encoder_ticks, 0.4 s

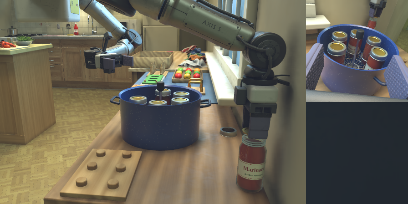R joints 70 55 -97 44 99 -66 0, 551 -618 149, 0 0 -100, -22 -98 0, 50. L joints 49 15 -120 124 -56 -76 -85, 262 -104 229, 68 -74 0, -74 -68 0, 86. Torso joints 436. Base. Camera 258 -1162 378, 11 95 -28, 99 -12 0
2848,2674,946,2546,3178,1298,2047,50,2606,2214,678,3460,1407,1184,1076,86,436,0,0,2048

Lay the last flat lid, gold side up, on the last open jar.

2829,2656,953,2513,3185,1307,2035,64,2606,2214,678,3460,1407,1184,1076,86,436,0,0,2048
